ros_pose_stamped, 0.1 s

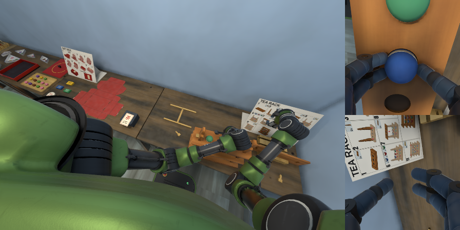R 626 -449 1089, 45 -14 -88, -88 13 -46, 24, tips 0 -21 146, 12 20 147, -12 20 147. L 421 -203 1000, -2 0 -100, 100 6 -2, 36, tips 0 27 145, 12 -27 147, -12 -27 146. Base. Camera 97 20 1720, 48 17 -86, 33 -94 0
right_pose: {position: {x: 0.6259, y: -0.4486, z: 1.0891}, orientation: {x: -0.627, y: 0.740, z: -0.203, w: 0.131}}
right_gripper: {position: 0.0236}
right_thumb: {thumb_x: 0.0000, thumb_y: -0.0208, thumb_z: 0.1455}
right_index: {index_x: 0.0115, index_y: 0.0199, index_z: 0.1467}
right_middle: {middle_x: -0.0115, middle_y: 0.0200, middle_z: 0.1467}
left_pose: {position: {x: 0.4207, y: -0.2030, z: 1.0003}, orientation: {x: -0.686, y: -0.727, z: 0.007, w: 0.004}}
left_gripper: {position: 0.0365}
left_thumb: {thumb_x: 0.0000, thumb_y: 0.0265, thumb_z: 0.1446}
left_index: {index_x: 0.0115, index_y: -0.0272, index_z: 0.1465}
left_middle: {middle_x: -0.0115, middle_y: -0.0269, middle_z: 0.1463}
base: {forward: 0.0000, left: 0.0000, turn_left: 0.000}

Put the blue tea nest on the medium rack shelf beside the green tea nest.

right_pose: {position: {x: 0.6263, y: -0.4487, z: 1.0889}, orientation: {x: -0.627, y: 0.740, z: -0.203, w: 0.130}}
right_gripper: {position: 0.0241}
right_thumb: {thumb_x: 0.0000, thumb_y: -0.0209, thumb_z: 0.1454}
right_index: {index_x: 0.0115, index_y: 0.0203, index_z: 0.1465}
right_middle: {middle_x: -0.0115, middle_y: 0.0204, middle_z: 0.1465}
left_pose: {position: {x: 0.4205, y: -0.2030, z: 0.9982}, orientation: {x: -0.687, y: -0.727, z: 0.008, w: 0.006}}
left_thumb: {thumb_x: 0.0000, thumb_y: 0.0280, thumb_z: 0.1446}
left_index: {index_x: 0.0115, index_y: -0.0277, index_z: 0.1465}
base: {forward: 0.0001, left: 0.0002, turn_left: 0.000}
